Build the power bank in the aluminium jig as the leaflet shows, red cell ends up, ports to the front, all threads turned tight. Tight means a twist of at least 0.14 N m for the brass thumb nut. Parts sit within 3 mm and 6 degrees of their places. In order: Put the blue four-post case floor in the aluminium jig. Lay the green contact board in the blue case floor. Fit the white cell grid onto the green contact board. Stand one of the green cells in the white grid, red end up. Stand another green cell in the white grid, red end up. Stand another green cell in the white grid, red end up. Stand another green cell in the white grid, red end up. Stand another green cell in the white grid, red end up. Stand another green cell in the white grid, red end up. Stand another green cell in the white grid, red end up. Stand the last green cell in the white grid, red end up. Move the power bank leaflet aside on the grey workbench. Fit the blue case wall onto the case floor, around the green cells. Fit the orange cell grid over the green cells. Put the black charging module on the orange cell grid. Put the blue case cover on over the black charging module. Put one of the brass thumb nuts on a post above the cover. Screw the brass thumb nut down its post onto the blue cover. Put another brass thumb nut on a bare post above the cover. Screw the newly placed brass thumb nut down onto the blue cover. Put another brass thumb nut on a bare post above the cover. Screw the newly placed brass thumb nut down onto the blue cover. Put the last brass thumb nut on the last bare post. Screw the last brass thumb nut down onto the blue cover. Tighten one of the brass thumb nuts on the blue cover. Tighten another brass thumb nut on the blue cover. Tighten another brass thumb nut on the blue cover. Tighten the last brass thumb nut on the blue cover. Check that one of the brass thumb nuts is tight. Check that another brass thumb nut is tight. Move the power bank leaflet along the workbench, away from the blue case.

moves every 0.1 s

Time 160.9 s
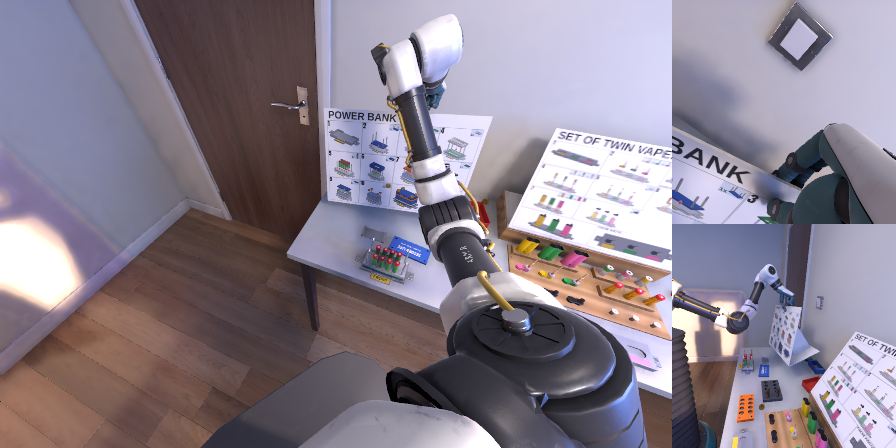C549 R548575406503600508534492594000t515537624i525549625m506551625r490543556l478542550e554589329 E468547

R495498495500495500500
R494498494501494500500
R492497494501493500500
R491497494500492500500
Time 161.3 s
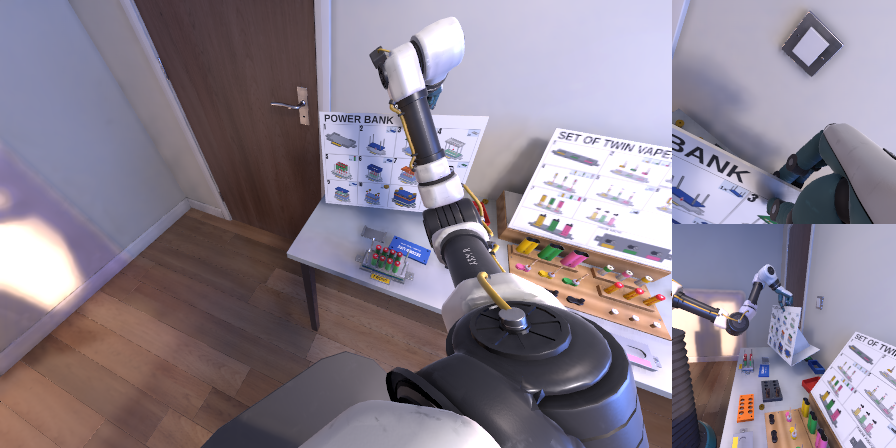C549 R546575404503600508526491596000t515537624i524549625m506551625r490543556l478542550e556590328 E468547

R490497494500492501500
R489498493500491501500
R489497492500490500500
R488497492500489500500
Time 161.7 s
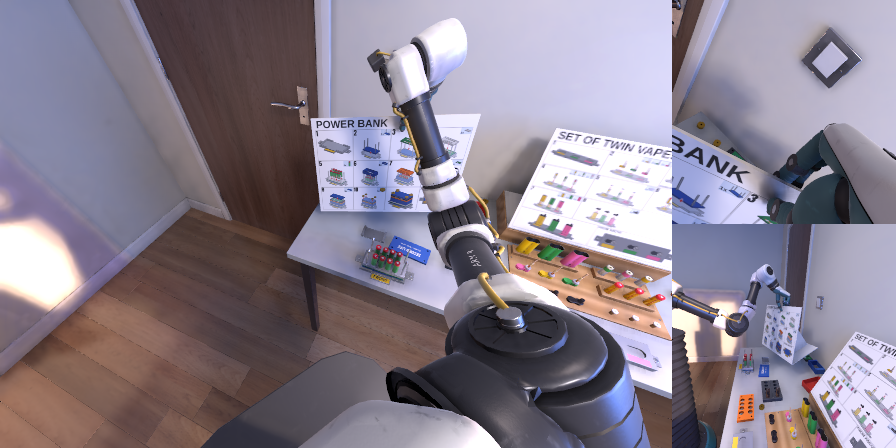C549 R542576402501600508514492599000t515537624i524549625m506551625r490543556l478542550e559590327 E468547

R488498492500489500500
R487498492500488500500
R486498492500487501500
R485497492500486501500
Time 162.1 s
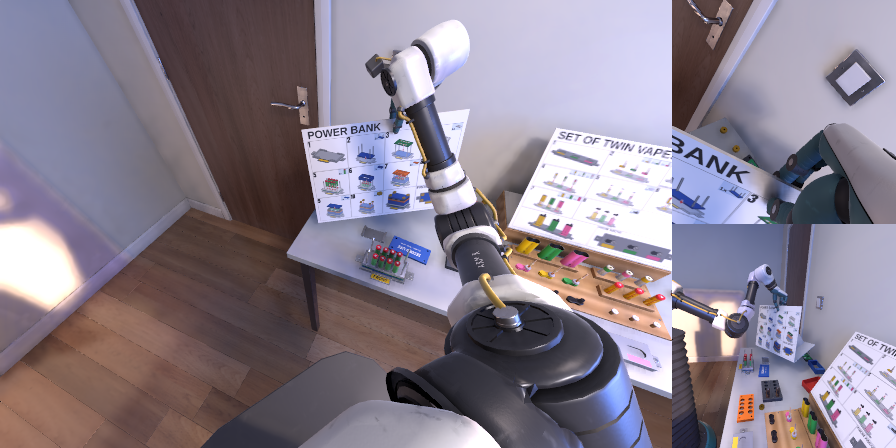C549 R537576399500600508497492600000t515537624i524549625m506551625r490543556l478542550e563590325 E468547

R485498492500486501500
R484497492501486500500
R484498492501485500500
R483498492500485500500
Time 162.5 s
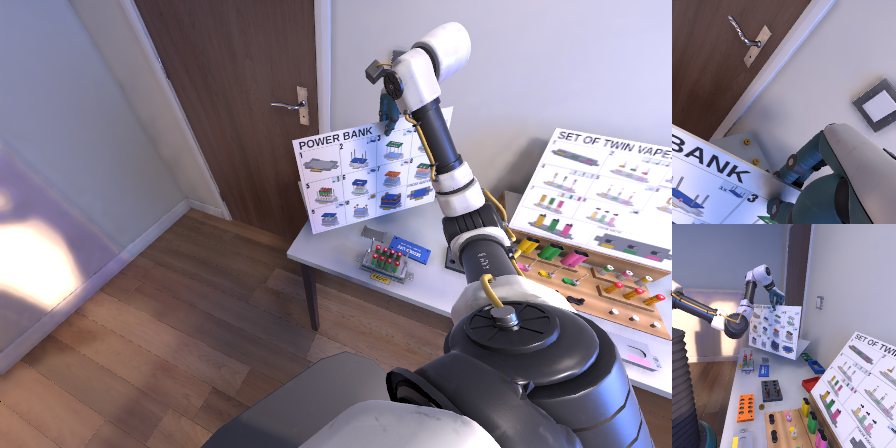C549 R530576397498600509476491597000t515537624i524549625m506551625r490543556l478542550e566590324 E468547

R484498492500485501500
R484498492500485501500
R484498493500484500500
R484498493500484500500
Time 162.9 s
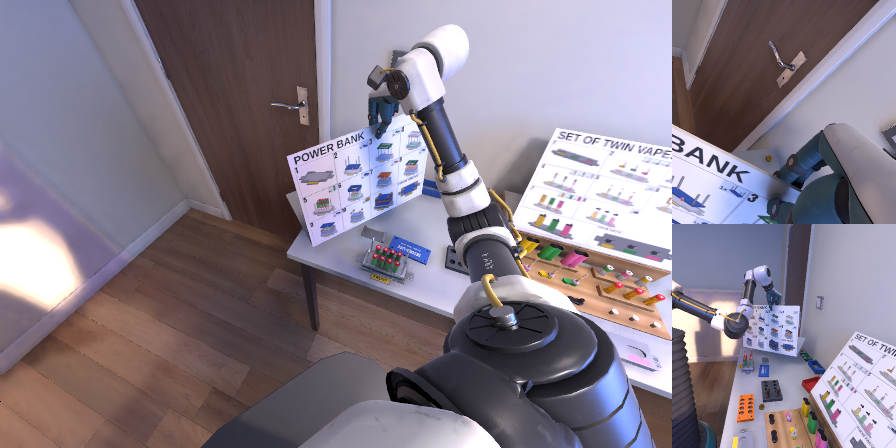C549 R524577394497600508455492589000t515537624i524549625m506551625r490543556l478542550e567589324 E468547

R484497494500484501500
R484498494500485501500
R485498494500485501500
R485498494500485500500
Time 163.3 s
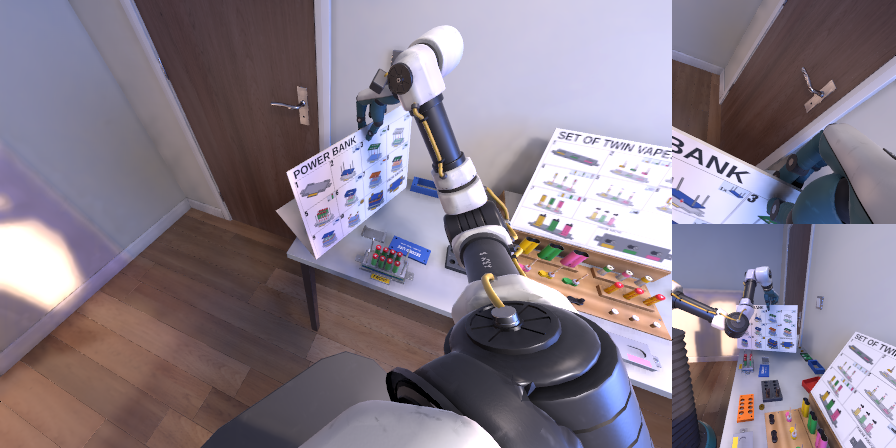C549 R518577392494600506437492577000t515537624i524549625m506551625r490543556l478542550e566589325 E468547

R485497495500485500500
R485498496500485500500
R486498496500486501500
R487498496500487501500
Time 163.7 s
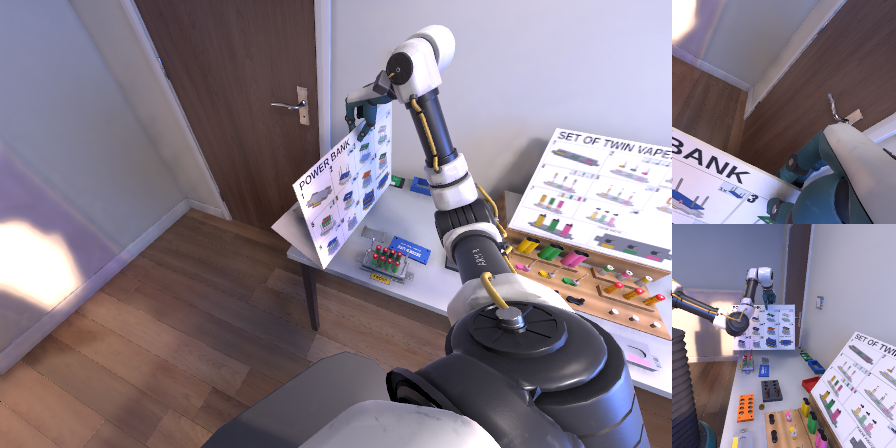C549 R512577391493600505422492562000t515537624i524549625m506551625r490543556l478542550e561589327 E468547

R488498496500487500500
R489498497500487500500
R489498497500488500500t503517494m499495498
R490498498500489500500
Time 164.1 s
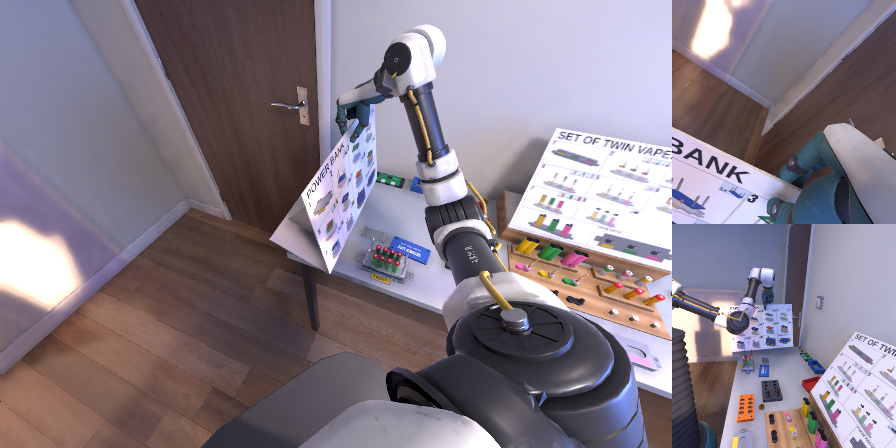C549 R507578390492600504412492547000t515537624i524549625m506551625r490543556l478542550e556588329 E468547

R490498498500490500500
R491498498500491501500
R492498498500491501500
R493497499501492500500
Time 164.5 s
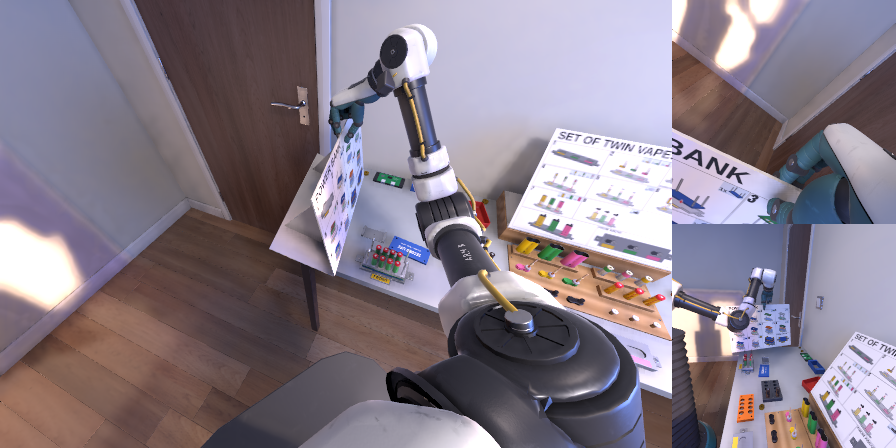C549 R504578390491600502406491534000t515537624i524549625m506552625r490543556l478542550e552588330 E468547

R494497499501493500500
R495497499500494500500
R496498499500494500500
R496497499500496500500
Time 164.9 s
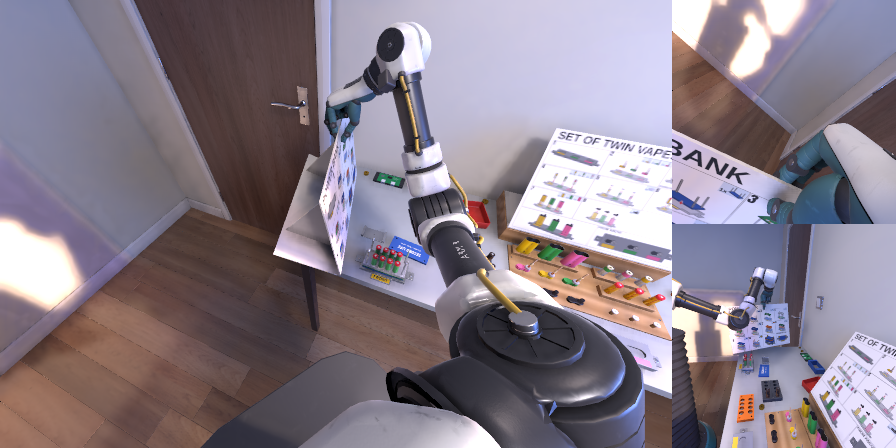C549 R502578390491600502404491526000t515537624i524549625m506552625r490543556l478542550e548586331 E468547

R497498499500497500500
R498497499500498500500
hold
R499497498500499500500
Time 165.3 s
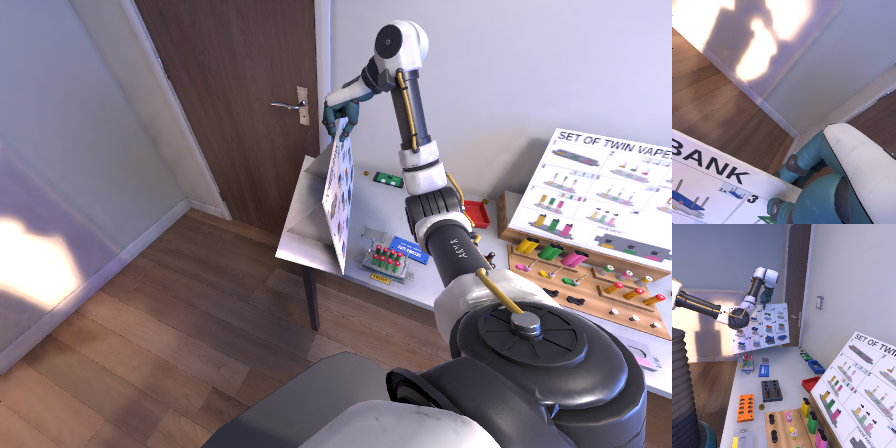C549 R501578390491600502403491522000t515537624i524549625m506552625r490543556l478542550e547586332 E468547

hold
hold
hold
R504505503
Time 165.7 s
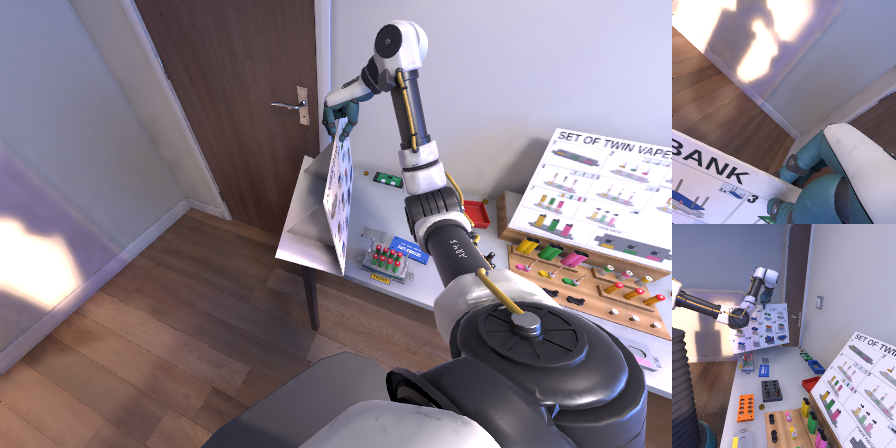C549 R501578390491600502403491521000t515537624i524549625m506552625r490543556l478542550e547586332 E468547

R508513507500501500500
R509518508
R506519505
R500517502
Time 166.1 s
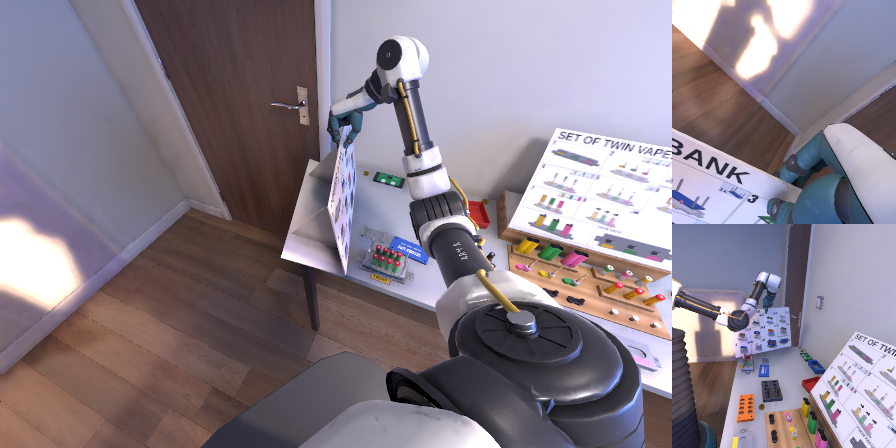C549 R504586394491600501403491522000t515537624i524549625m506552625r490543556l478542550e550588330 E468547

R494515500500500499500
R486510501
R480506502500500498500
R478503503500500497500m500493496
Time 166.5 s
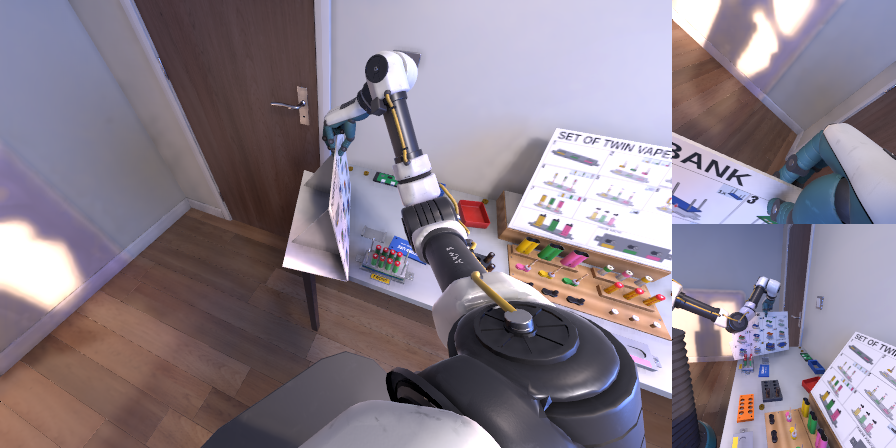C549 R499591395493600501403493522000t515537624i524549625m506552625r490543556l478542550e544591330 E468547

R478503502500500496500
R480503502499500495500
R480504502499500493500
R480505503499500492500
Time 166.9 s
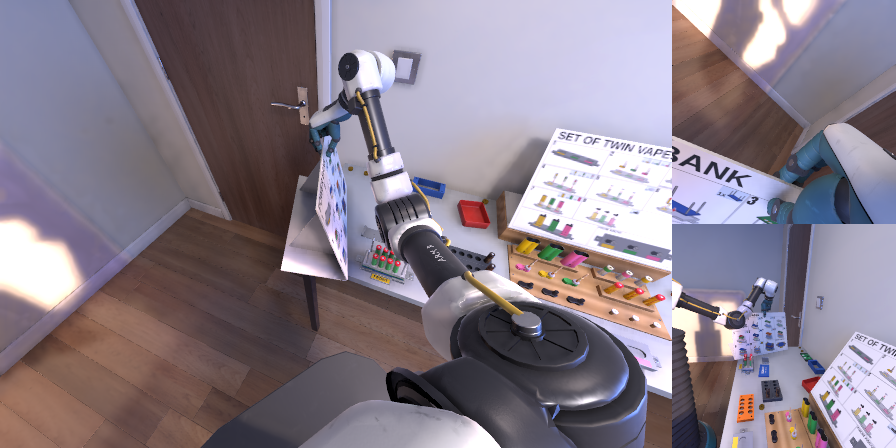C549 R491594396500600500402500522000t515537624i524549625m506552625r490543556l478542550e531590331 E468547

R480506502499500493500
R481506502498500493500
R482507502498500493500
R482508502499500493500
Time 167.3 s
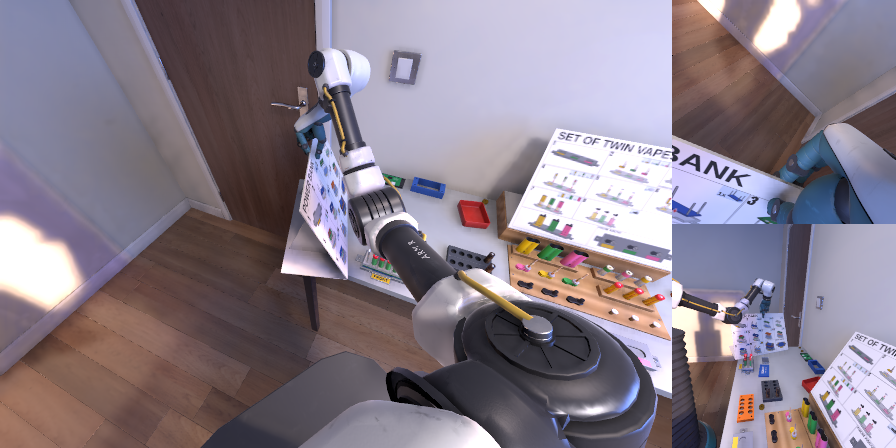C549 R484596398511599497403511522000t515537624i524549625m506552625r490543556l478542550e518586331 E468547

R484507501499500493500
R490504500
hold
hold
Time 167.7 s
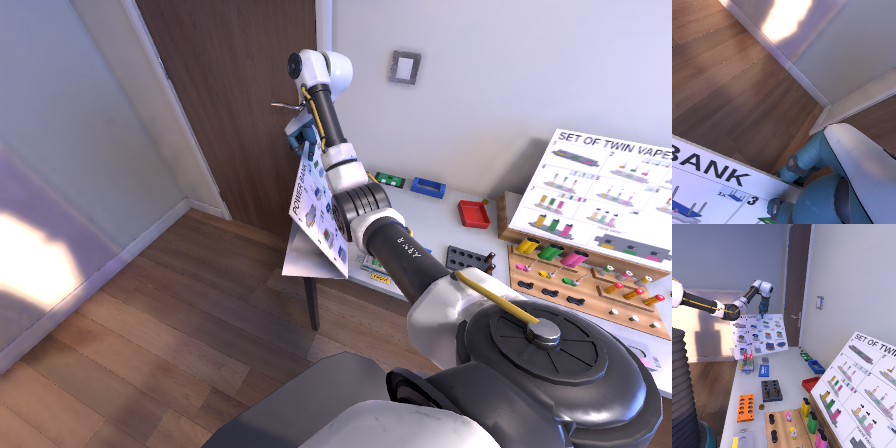C549 R480599398517598495404518521000t515537624i524549625m506552625r490543556l478542550e512583331 E468547

hold
R500501499
R500503499
R500505499
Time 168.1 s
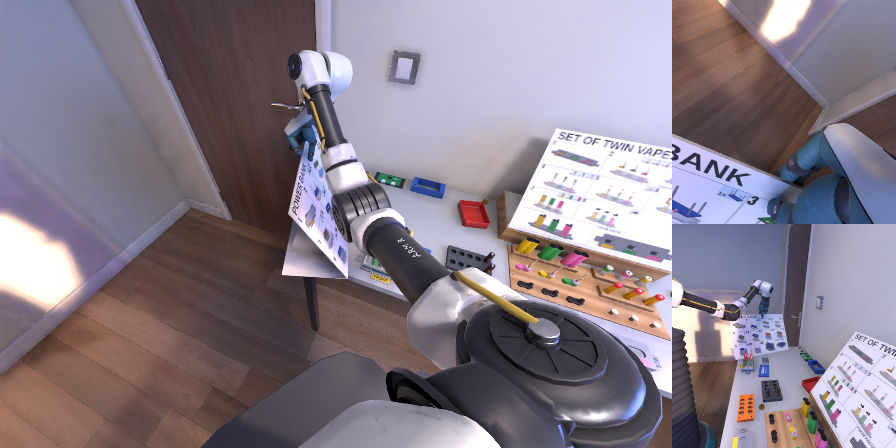C549 R479599399517598496404518522000t515537624i524549625m506552625r490543556l478542550e512583331 E468547

R500497499500500500500
hold
R501497499
hold
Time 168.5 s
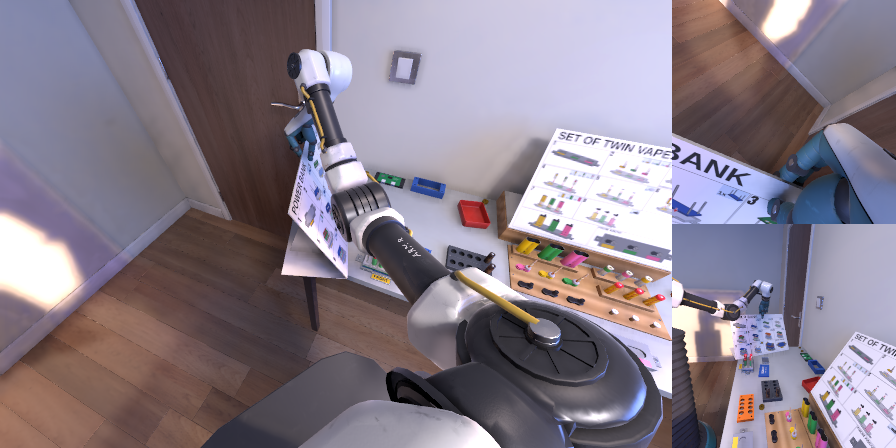C549 R479599399518598496404518521000t515537624i524549625m506552625r490543556l478542550e511583330 E468547

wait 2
R500499498t503512496i498493497m500495497
Rt501504499i499498499m500498499
Rt500499500i500501500m500501500
Rt500496500i500503500m500503500
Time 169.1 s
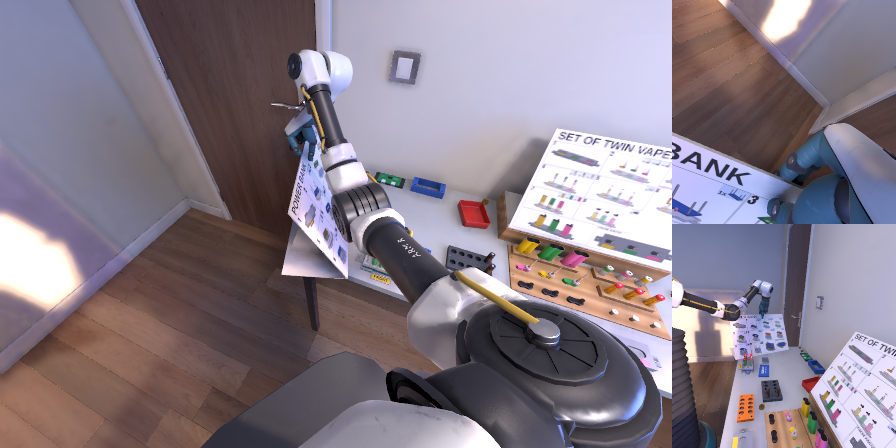C549 R480599398517598496404518521000t515537624i524550625m507553625r490543556l478542550e512583330 E468547

Rt500494500i500506500m500506500
Rt500481500i501524500m500518499r500499502l500499501
Rt500482500i500527498m500522498r500498506l501498505
Rt501488501i499523498m499524498r500498504l500498504
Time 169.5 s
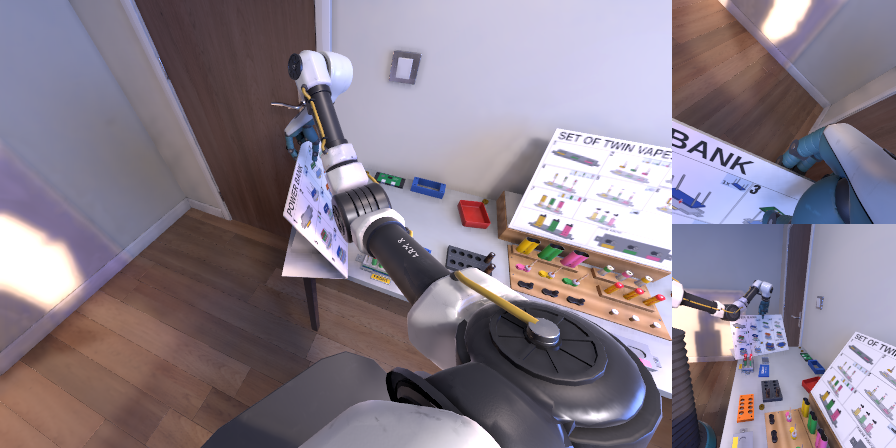C549 R480599398517598496404518522034t514521624i525570626m507570625r490542558l478541552e512583330 E468547

Rt501496500i499508499m499513499r500498507l501499506
Ri500500501m500501501l500499504
R499496498i500497502m500495502r500499505l501500504
R498489499i500498501m500494501l500500502
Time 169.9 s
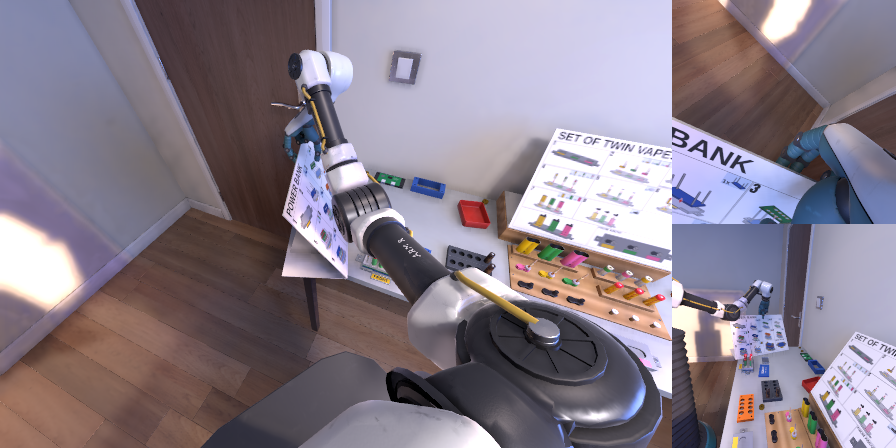C549 R480599398517598496404518522047t515518624i524578625m506581624r490540564l479539558e512583330 E468547

R496481499
R496477499l500500501
R496477498
R496478498
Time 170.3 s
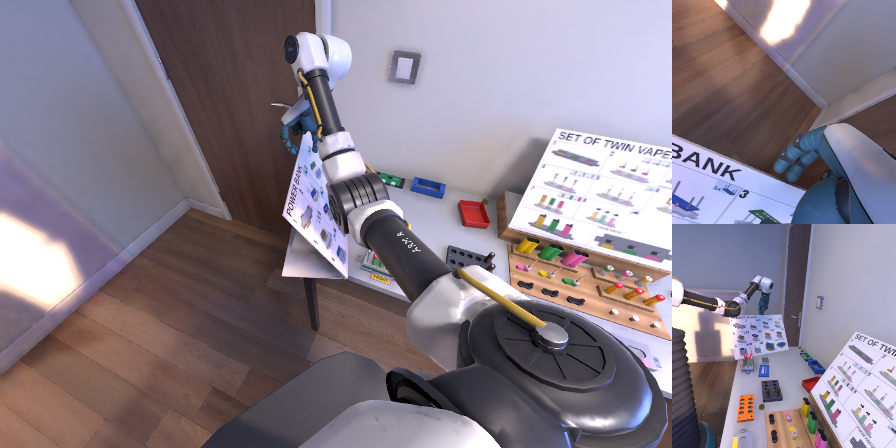C549 R478591399517598496404518522044t515517624i524577626m506576625r490540566l479539560e510578332 E468547

R496480498500500499500
R497487498
hold
hold
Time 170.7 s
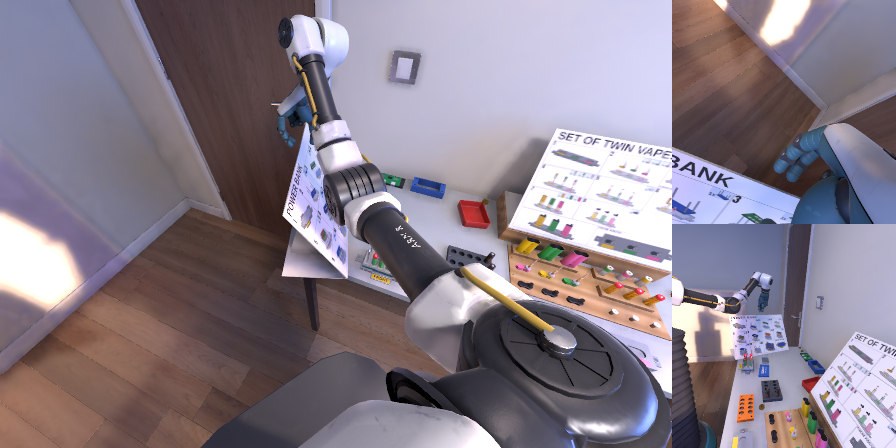C549 R477586399518598496404518521044t515517624i524577626m506576625r490540566l479539560e508574332 E468547

hold
hold
hold
R501498498
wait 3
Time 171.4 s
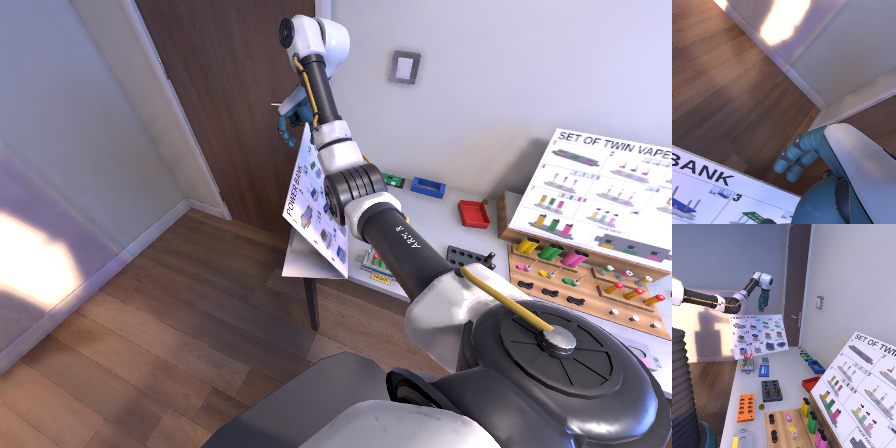C549 R478586399518598496404518522044t515517624i524577626m506576625r490540566l479539560e508574332 E468547

R505499500501505501500t500492500i500507500m500508500
R510498501501511501500t500489500i500510500m500511500
R515498501502515501500m500509500
R518498501502517501500
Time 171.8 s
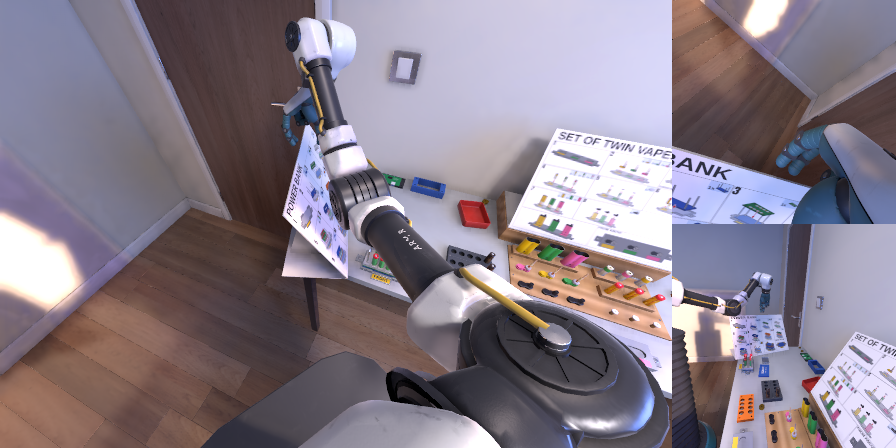C549 R481586399516599495407517534062t515508624i524585626m506586625r490540566l479539560e511577332 E468547

R519499501502518501500
R518498501502519502500
R518498502502519502500
R519498502502519501500
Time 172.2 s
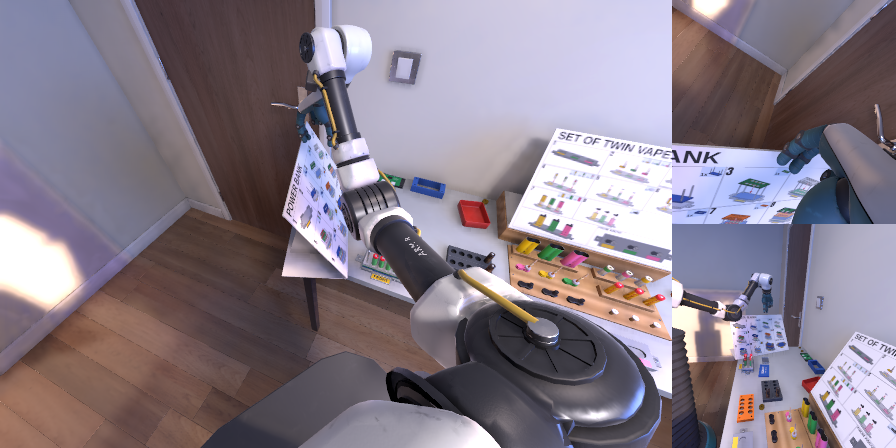C549 R489586401512599494419513558065t515507624i524586626m506586625r490540566l479539560e517584332 E468547

R519498502502518501500
R519498501502518501500
R519498501502518501500
R519498502502519501500
